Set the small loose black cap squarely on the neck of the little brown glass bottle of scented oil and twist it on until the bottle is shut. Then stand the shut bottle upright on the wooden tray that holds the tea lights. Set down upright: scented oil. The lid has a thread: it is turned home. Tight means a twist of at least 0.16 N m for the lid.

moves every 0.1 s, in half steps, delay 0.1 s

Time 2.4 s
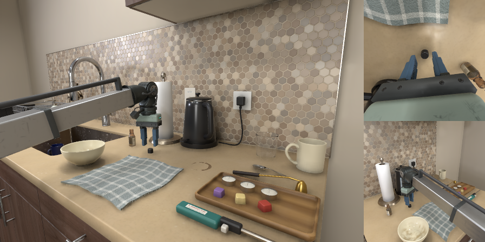C511 R465566457500600500404500526040e451513438

R499534503
R499534503
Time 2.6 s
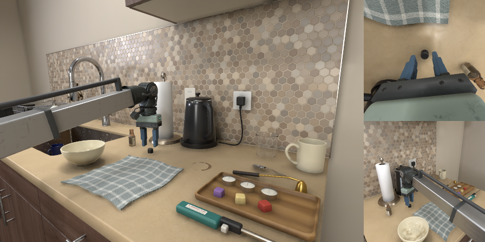C511 R465568458500600500404500526040e450516438

R500526500500500500496
R500514500
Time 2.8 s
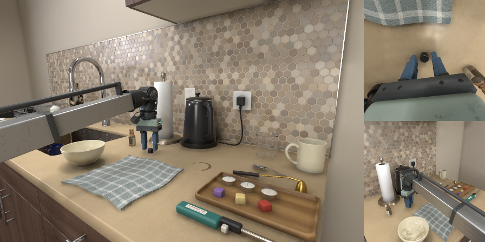C511 R465572458500600500404500526036e450519438

hold
R500500500500500500464
